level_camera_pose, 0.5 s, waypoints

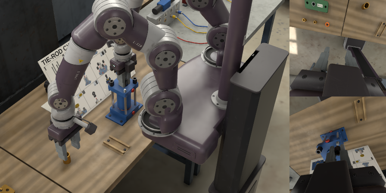R -78 1116 1304, 1 100 0, -69 1 -72, 16. L -226 1019 876, 0 100 0, 58 0 82, 46. Base. Camera 1321, 0 67 74, 100 0 0
R481779576501600500431501428016 L444755469500600500558500582046 B500500500

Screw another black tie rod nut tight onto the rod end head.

R481783576501600500430500428000 L444755469499600500558500582046
